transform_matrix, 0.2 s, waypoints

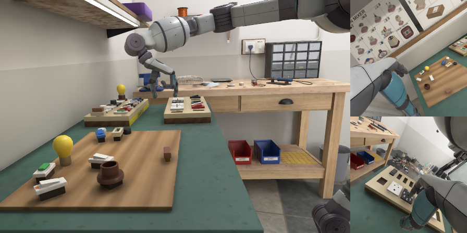R 716 -367 89, -2 0 -100, -100 -4 2, 47, tips 21 12 153, 21 104 155, 8 54 92. L 611 331 411, 0 0 -100, -100 0 0, 119, tips 22 14 152, 30 -130 154, 6 -130 154. Base. Camera 586 748 261, 8 -97 -24, -100 -7 -4
right matrix: 0.040 -0.999 -0.019 0.716 -0.999 -0.040 0.001 -0.367 -0.001 0.018 -1.000 0.089; gripper: 0.047; thumb: 0.021 0.012 0.153; index: 0.021 0.104 0.155; middle: 0.008 0.054 0.092
left matrix: -0.001 -1.000 -0.001 0.611 -1.000 0.001 -0.002 0.331 0.002 0.001 -1.000 0.411; gripper: 0.119; thumb: 0.022 0.014 0.152; index: 0.030 -0.130 0.154; middle: 0.006 -0.130 0.154
base: 0.000 0.000 0.000

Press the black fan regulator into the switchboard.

right matrix: 0.040 -0.999 -0.005 0.723 -0.999 -0.040 -0.001 -0.367 0.001 0.005 -1.000 0.076; middle: 0.009 0.054 0.093
left matrix: -0.001 -1.000 0.000 0.610 -1.000 0.001 -0.003 0.330 0.003 0.000 -1.000 0.412
